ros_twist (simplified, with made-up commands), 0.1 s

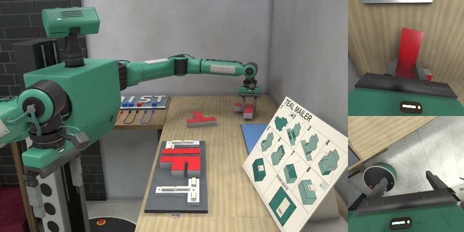R 405 -562 223, 0 0 -100, 0 -100 0, 110. L 624 637 39, 0 0 -100, -100 -8 0, 43. Base. Camera 862 -1034 606, -35 87 -34, 93 35 -4

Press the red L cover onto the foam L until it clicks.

right_twist: {linear: {x: 0.000, y: 0.000, z: 0.000}, angular: {x: 0.00, y: 0.00, z: 0.00}}
right_gripper: {position: 0.110}
left_twist: {linear: {x: -0.018, y: -0.020, z: 0.172}, angular: {x: 0.00, y: -0.01, z: 0.17}}
left_gripper: {position: 0.033}
cmd_vel: {linear: {x: 0.000, y: 0.000}, angular: {z: 0.00}}
